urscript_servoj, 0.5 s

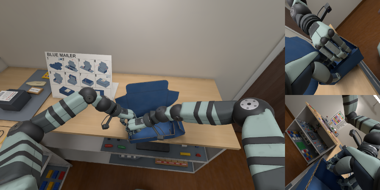R joints 92 16 54 92 1 -21 -104, 408 96 899, -6 32 -95, -18 93 33, 0, tips 12 33 104, 19 41 105, 4 39 104, -11 42 102. L joints 59 45 117 98 64 2 -122, 466 118 891, 0 0 -100, -27 96 0, 22, tips 13 -22 104, 18 -56 105, 3 -57 105, -11 -57 102. Torso joints 781. Base. Head 6 49. Camera 127 8 1512, 66 7 -75, 11 -99 0
servoj([1.5994, 0.2791, 0.9460, 1.6079, 0.0199, -0.3603, -1.8200]) # right
rq_move(255) # right
set_thumb([0.012, 0.033, 0.104]) # right
set_index([0.019, 0.041, 0.105]) # right
set_middle([0.004, 0.039, 0.104]) # right
set_ring([-0.011, 0.042, 0.102]) # right
servoj([1.0355, 0.7779, 2.0379, 1.7082, 1.1218, 0.0415, -2.1251]) # left
rq_move(185) # left
set_thumb([0.013, -0.022, 0.104]) # left
set_index([0.018, -0.056, 0.105]) # left
set_middle([0.003, -0.057, 0.105]) # left
set_ring([-0.011, -0.057, 0.102]) # left
set_torso([0.781])
set_base([0.000, 0.000, 0.0000])
set_head([0.1053, 0.8467])

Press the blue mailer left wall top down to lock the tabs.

servoj([1.5773, 0.2640, 0.9316, 1.5785, 0.0270, -0.3538, -1.8313]) # right
set_thumb([0.012, 0.037, 0.103]) # right
set_index([0.018, 0.040, 0.104]) # right
set_middle([0.003, 0.041, 0.104]) # right
servoj([1.0806, 0.8217, 2.0699, 1.7477, 1.1827, -0.0093, -2.0855]) # left
set_index([0.018, -0.057, 0.105]) # left
set_middle([0.003, -0.056, 0.105]) # left
set_ring([-0.011, -0.058, 0.102]) # left
set_base([0.000, 0.000, 0.0004])
